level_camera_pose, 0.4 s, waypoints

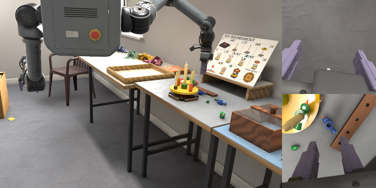R 397 349 1492, 0 100 0, 36 0 93, 39. L -734 546 1608, -13 97 20, 99 11 7, 94. Base. Camera 1300, 1 32 95, 100 -4 0
R599587623500600500536500593039 L317637652487597520599511507094 B500500500

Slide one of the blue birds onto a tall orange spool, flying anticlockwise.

R599609623500600500500500600043 L316637652
